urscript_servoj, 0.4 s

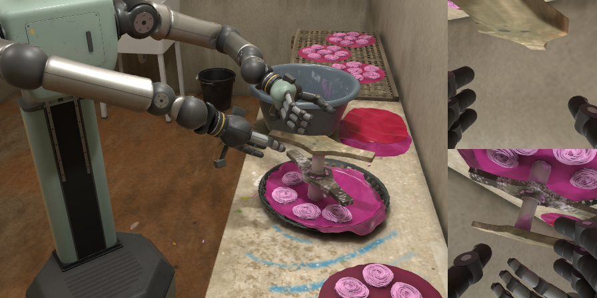R joints 97 -6 -116 67 -10 9 -10, 630 312 209, 24 81 -54, -93 4 -35, 59, tips 0 -39 145, 23 38 146, 0 38 146, -23 38 146. L joints -7 68 4 120 -12 -42 -12, 638 464 251, 94 17 -30, -18 98 -1, 89, tips 0 54 145, 23 -53 147, 0 -53 147, -23 -53 147. Torso joints 679. Camera 1435 -361 798, -72 48 -49, 56 82 -2
servoj([1.6996, -0.1001, -2.0181, 1.1612, -0.1698, 0.1545, -0.1830]) # right
rq_move(135) # right
set_thumb([0.000, -0.039, 0.145]) # right
set_index([0.023, 0.038, 0.146]) # right
set_middle([0.000, 0.038, 0.146]) # right
set_ring([-0.023, 0.038, 0.146]) # right
servoj([-0.1288, 1.1943, 0.0654, 2.0885, -0.2170, -0.7349, -0.2086]) # left
rq_move(75) # left
set_thumb([0.000, 0.054, 0.145]) # left
set_index([0.023, -0.053, 0.147]) # left
set_middle([0.000, -0.053, 0.147]) # left
set_ring([-0.023, -0.053, 0.147]) # left
set_torso([0.679])

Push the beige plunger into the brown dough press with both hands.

servoj([1.7179, -0.1398, -1.8731, 1.2517, -0.3550, -0.0095, 0.1236]) # right
rq_move(134) # right
set_index([0.023, 0.037, 0.146]) # right
set_middle([0.000, 0.037, 0.146]) # right
set_ring([-0.023, 0.037, 0.146]) # right
servoj([0.4070, 1.1027, -0.1298, 1.7939, -0.8310, -0.5926, 0.0083]) # left
set_index([0.023, -0.052, 0.147]) # left
set_middle([0.000, -0.052, 0.147]) # left
set_ring([-0.023, -0.052, 0.147]) # left
